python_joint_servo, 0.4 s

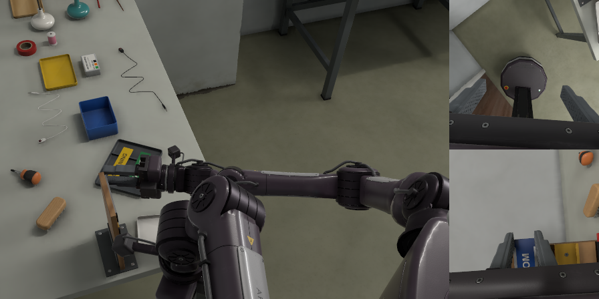R joints 23 38 -28 75 2 7 133, 738 -296 215, 97 25 0, 0 0 -100, 29. L joints 137 15 -109 95 -81 44 167, 444 30 417, 0 0 -100, 0 -100 0, 110. Torso joints 789. Camera 326 378 1233, 14 -63 -77, -96 -28 6
right.servo_j([0.395, 0.660, -0.481, 1.309, 0.035, 0.127, 2.319])
right.gripper.move(0.029)
left.servo_j([2.389, 0.256, -1.903, 1.665, -1.410, 0.771, 2.907])
left.gripper.move(0.110)
torso.move(0.789)

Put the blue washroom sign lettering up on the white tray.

right.servo_j([0.421, 0.659, -0.479, 1.266, 0.016, 0.152, 2.323])
right.gripper.move(0.023)
left.servo_j([2.389, 0.255, -1.903, 1.665, -1.410, 0.771, 2.907])
